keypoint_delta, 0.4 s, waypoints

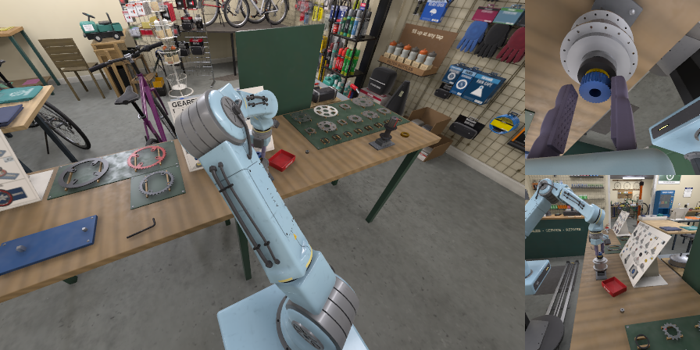R -2 494 607, 0 100 1, 94 1 -35, 35. Camera 641, 0 71 71, 100 0 0

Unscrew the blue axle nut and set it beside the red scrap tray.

R498500502532500486468500514
